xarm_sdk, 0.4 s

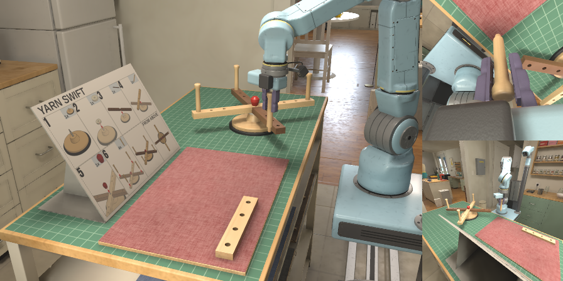R 367 169 184, 1 0 -100, 88 -47 1, 19. Base. Camera 152 1213 551, 32 -86 -40, -94 -34 -2
arm.set_servo_cartesian([366.9, 168.9, 183.9, 179.6, -0.4, 61.9])
arm.set_gripper_position(228)
base.move(0.0, 0.0, 0.0)

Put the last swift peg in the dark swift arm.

arm.set_servo_cartesian([369.5, 74.9, 178.3, 179.4, 0.0, 57.2])
arm.set_gripper_position(5)
base.move(0.0, 0.1, 0.0)
